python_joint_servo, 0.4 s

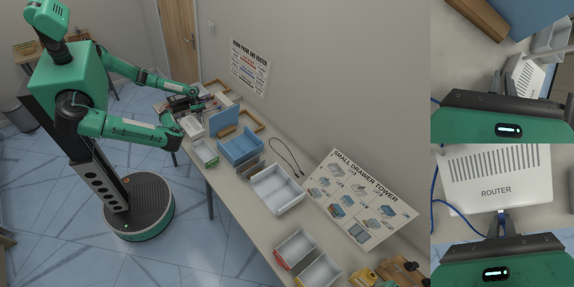R joints 60 5 -113 88 -145 63 85, 468 95 27, 33 13 -94, 35 -94 0, 13. L joints 31 27 -43 71 -104 63 -29, 622 141 51, 8 -62 -78, -71 -58 39, 11. Torso joints 877. Base. Camera 470 -987 1190, 13 62 -77, 97 -23 -2
right.servo_j([1.046, 0.089, -1.972, 1.533, -2.524, 1.098, 1.481])
right.gripper.move(0.013)
left.servo_j([0.541, 0.470, -0.759, 1.247, -1.822, 1.096, -0.510])
left.gripper.move(0.011)
torso.move(0.877)
base.move(0.000, 0.000, 0.000)

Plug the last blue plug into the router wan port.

right.servo_j([1.050, 0.082, -1.964, 1.500, -2.532, 1.079, 1.467])
right.gripper.move(0.000)
left.servo_j([0.537, 0.467, -0.764, 1.246, -1.815, 1.108, -0.512])
left.gripper.move(0.014)
